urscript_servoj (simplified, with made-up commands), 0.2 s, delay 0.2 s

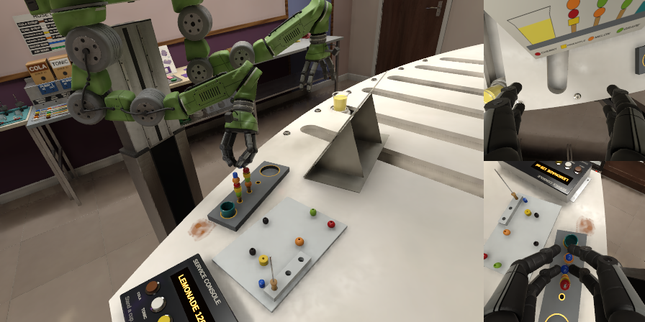R joints -38 -27 93 40 76 161 -57, 419 -86 166, 10 -53 -84, -98 -19 0, 9, tips 19 -12 147, 18 13 146, -18 14 147, -18 -13 147. L joints 34 -6 94 30 74 -164 114, 448 442 241, 0 0 -100, -28 -96 0, 126, tips 18 74 147, 18 -74 147, -18 -74 147, -18 74 147. Torso joints 833. Base. Camera 881 -604 595, -55 65 -52, 80 58 -14
right: servoj([-0.6638, -0.4735, 1.6165, 0.6949, 1.3217, 2.8081, -0.9926])
right: rq_move(236)
right: set_thumb([0.019, -0.012, 0.147])
right: set_index([0.018, 0.013, 0.146])
right: set_middle([-0.018, 0.014, 0.147])
right: set_ring([-0.018, -0.013, 0.147])
left: servoj([0.5880, -0.0989, 1.6348, 0.5278, 1.2956, -2.8609, 1.9953])
left: rq_move(0)
left: set_thumb([0.018, 0.074, 0.147])
left: set_index([0.018, -0.074, 0.147])
left: set_middle([-0.018, -0.074, 0.147])
left: set_ring([-0.018, 0.074, 0.147])
set_torso([0.833])
set_base([0.000, 0.000, 0.0000])

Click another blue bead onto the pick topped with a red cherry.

right: servoj([-0.6644, -0.4790, 1.6180, 0.6978, 1.3219, 2.8082, -0.9921])
right: set_index([0.018, 0.013, 0.147])
right: set_middle([-0.018, 0.008, 0.144])
right: set_ring([-0.018, -0.008, 0.145])
set_base([0.000, 0.000, -0.0003])
